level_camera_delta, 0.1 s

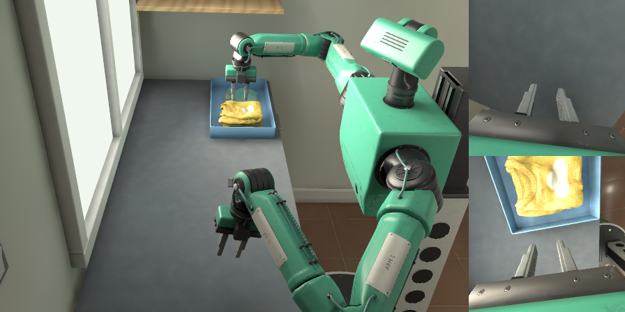R 48 818 1633, -1 100 0, 100 1 2, 35. L 16 843 848, -24 97 -1, 96 24 12, 35. Base. Camera 1782, 2 55 83, 100 -3 0

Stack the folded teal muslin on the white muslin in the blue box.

R499493458499500498500 L500500500500500500500 B500500500
